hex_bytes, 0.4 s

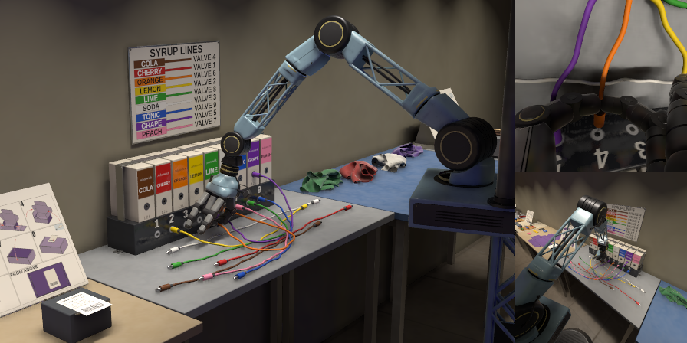R -138 740 2254, -25 97 -7, -59 -21 -78, 0, tips 0 -12 157, 30 104 173, 0 7 160, -30 97 176. Base. Camera 781, 0 24 97, 100 0 0

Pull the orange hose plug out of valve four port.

8658027F1800800800FFF8007DA8198008117FB80083F8338008017F8800800800
